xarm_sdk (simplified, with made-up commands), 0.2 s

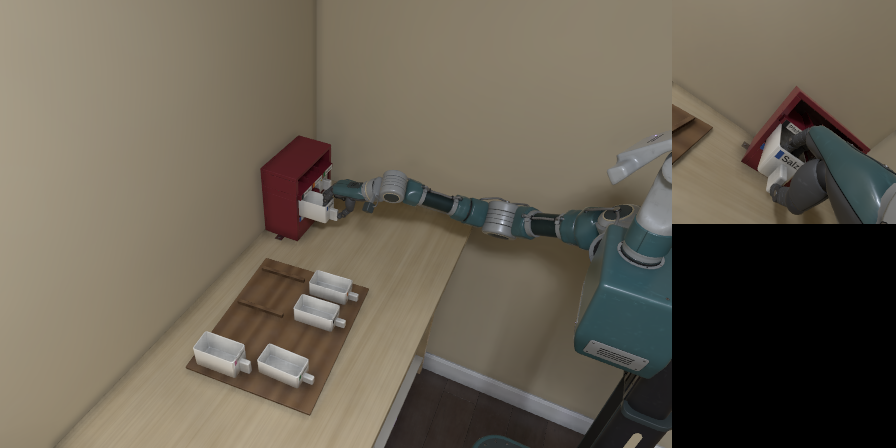R 791 -180 133, 40 1 -92, 92 0 40, 27, tips 14 23 124, 24 66 125, 6 66 125, -10 43 56, -22 42 51. Base. Camera 256 883 1050, 34 -70 -63, -89 -46 2
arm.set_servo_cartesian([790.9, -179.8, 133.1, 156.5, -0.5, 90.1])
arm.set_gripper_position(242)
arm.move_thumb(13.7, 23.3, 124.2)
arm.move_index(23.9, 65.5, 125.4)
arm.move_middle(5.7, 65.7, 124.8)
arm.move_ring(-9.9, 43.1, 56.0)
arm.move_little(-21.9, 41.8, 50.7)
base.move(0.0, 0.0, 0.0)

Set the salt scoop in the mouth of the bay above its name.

arm.set_servo_cartesian([817.6, -179.2, 130.8, 155.1, -0.5, 90.1])
arm.set_gripper_position(111)
arm.move_thumb(14.7, 46.3, 117.9)
arm.move_index(23.2, 58.8, 123.8)
arm.move_middle(5.7, 54.5, 120.5)
arm.move_ring(-10.1, 43.3, 55.9)
arm.move_little(-21.5, 41.9, 50.7)
